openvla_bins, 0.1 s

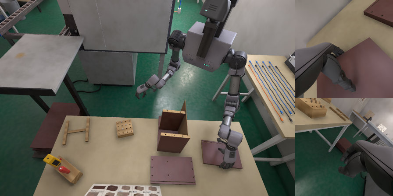R -60 -6 1364, -9 64 76, -97 13 -23, 17, tips 15 31 124, 22 63 125, 5 63 125, -11 40 66, -27 37 59. L 515 422 1044, -2 43 90, 5 -90 43, 96, tips 15 12 123, 26 -106 124, 5 -106 125, -16 -107 121, -40 -102 103. Base. Camera 1855, 3 -61 -79

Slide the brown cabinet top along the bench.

128 128 128 128 128 128 46 128 128 128 128 128 128 128 128 128 128 128 128 128 128 128 128 128 128 128 128 128 255 128 128 128 128 128 128 128 128 128 128 128 128 128 128 128 128 128 128
